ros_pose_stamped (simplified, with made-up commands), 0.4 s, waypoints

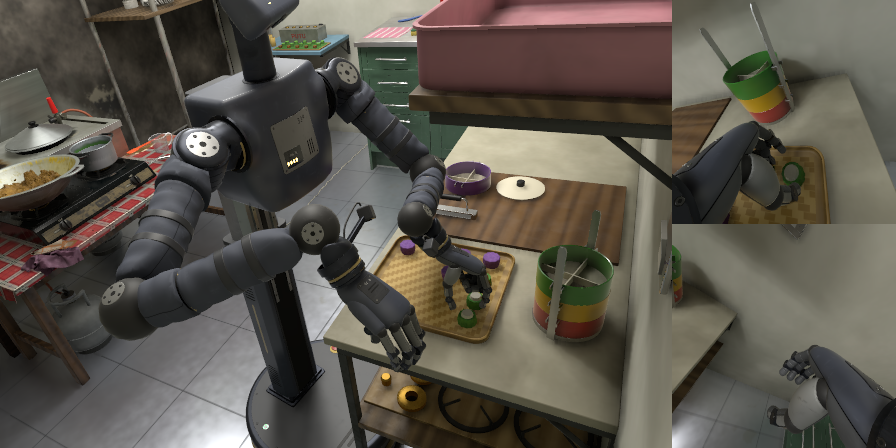R 539 -295 245, 0 0 -100, 100 0 0, 47, tips 15 16 124, 21 78 125, 4 79 125, -12 79 122, -28 81 109. L 520 22 62, 13 -24 -96, -81 -58 4, 31, tips 15 -15 124, 15 -78 125, 6 -43 74, -10 -40 66, -21 -39 59. Base. Camera 858 -731 833, -56 62 -55, 79 60 -14
right_pose: {position: {x: 0.5388, y: -0.2947, z: 0.2452}, orientation: {x: -0.707, y: -0.707, z: 0.000, w: 0.000}}
right_gripper: {position: 0.0474}
right_thumb: {thumb_x: 0.0152, thumb_y: 0.0159, thumb_z: 0.1241}
right_index: {index_x: 0.0210, index_y: 0.0780, index_z: 0.1252}
right_middle: {middle_x: 0.0040, middle_y: 0.0786, middle_z: 0.1251}
right_ring: {ring_x: -0.0124, ring_y: 0.0792, ring_z: 0.1217}
right_little: {little_x: -0.0275, little_y: 0.0807, little_z: 0.1094}
left_pose: {position: {x: 0.5201, y: 0.0217, z: 0.0619}, orientation: {x: 0.883, y: -0.449, z: 0.114, w: 0.079}}
left_gripper: {position: 0.0308}
left_thumb: {thumb_x: 0.0147, thumb_y: -0.0150, thumb_z: 0.1240}
left_index: {index_x: 0.0151, index_y: -0.0782, index_z: 0.1253}
left_middle: {middle_x: 0.0061, middle_y: -0.0434, middle_z: 0.0741}
left_ring: {ring_x: -0.0099, ring_y: -0.0400, ring_z: 0.0660}
left_little: {little_x: -0.0212, little_y: -0.0388, little_z: 0.0594}
base: {forward: 0.0000, left: 0.0000, turn_left: 0.000}

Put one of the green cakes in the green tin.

right_pose: {position: {x: 0.5388, y: -0.2945, z: 0.2453}, orientation: {x: -0.707, y: -0.707, z: 0.000, w: 0.000}}
right_gripper: {position: 0.0477}
right_thumb: {thumb_x: 0.0153, thumb_y: 0.0156, thumb_z: 0.1241}
right_index: {index_x: 0.0210, index_y: 0.0781, index_z: 0.1252}
right_middle: {middle_x: 0.0041, middle_y: 0.0786, middle_z: 0.1249}
right_ring: {ring_x: -0.0125, ring_y: 0.0790, ring_z: 0.1217}
right_little: {little_x: -0.0275, little_y: 0.0806, little_z: 0.1094}
left_pose: {position: {x: 0.5206, y: 0.0210, z: 0.0252}, orientation: {x: 0.882, y: -0.449, z: 0.116, w: 0.082}}
left_gripper: {position: 0.0304}
left_thumb: {thumb_x: 0.0147, thumb_y: -0.0149, thumb_z: 0.1240}
left_index: {index_x: 0.0151, index_y: -0.0785, index_z: 0.1258}
left_middle: {middle_x: 0.0061, middle_y: -0.0435, middle_z: 0.0742}
left_ring: {ring_x: -0.0099, ring_y: -0.0407, ring_z: 0.0653}
left_little: {little_x: -0.0209, little_y: -0.0389, little_z: 0.0595}
